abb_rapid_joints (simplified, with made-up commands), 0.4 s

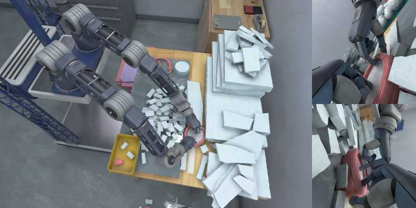R joints 25 94 -13 39 -87 -67 25, 867 -311 33, 54 15 -83, 33 87 37, 14, tips 13 20 105, 13 58 105, 5 37 63, -9 33 55. L joints -26 92 -8 43 129 27 -147, 884 -241 37, 40 -22 -89, -50 76 -41, 0, tips 18 -37 68, 14 -41 105, 5 -37 62, -8 -34 55. Torso joints 626. Camera 742 -608 972, -10 48 -87, 99 16 -2
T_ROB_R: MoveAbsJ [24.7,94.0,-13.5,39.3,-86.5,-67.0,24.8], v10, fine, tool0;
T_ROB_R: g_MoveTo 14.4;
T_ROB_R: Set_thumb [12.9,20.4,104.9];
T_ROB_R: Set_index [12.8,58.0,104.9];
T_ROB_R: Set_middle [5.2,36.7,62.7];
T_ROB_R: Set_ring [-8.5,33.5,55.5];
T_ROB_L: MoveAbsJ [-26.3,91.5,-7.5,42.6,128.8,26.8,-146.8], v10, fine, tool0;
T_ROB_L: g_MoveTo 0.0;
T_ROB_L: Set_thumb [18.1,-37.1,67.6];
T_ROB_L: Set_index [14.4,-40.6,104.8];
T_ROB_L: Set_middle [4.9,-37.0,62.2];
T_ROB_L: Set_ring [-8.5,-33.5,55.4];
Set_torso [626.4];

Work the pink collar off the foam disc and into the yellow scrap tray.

T_ROB_R: MoveAbsJ [24.8,95.2,-13.5,37.8,-86.5,-66.9,25.1], v20, fine, tool0;
T_ROB_R: g_MoveTo 4.3;
T_ROB_R: Set_thumb [12.9,27.6,104.4];
T_ROB_R: Set_index [12.6,52.0,105.4];
T_ROB_R: Set_middle [5.2,36.7,62.8];
T_ROB_R: Set_ring [-8.5,33.4,55.4];
T_ROB_L: MoveAbsJ [-26.2,92.3,-7.5,41.5,128.3,26.5,-146.3], v20, fine, tool0;
T_ROB_L: Set_thumb [18.0,-37.4,68.0];
T_ROB_L: Set_index [13.8,-40.6,105.0];
T_ROB_L: Set_middle [5.0,-36.9,62.1];
T_ROB_L: Set_ring [-8.5,-33.5,55.3];
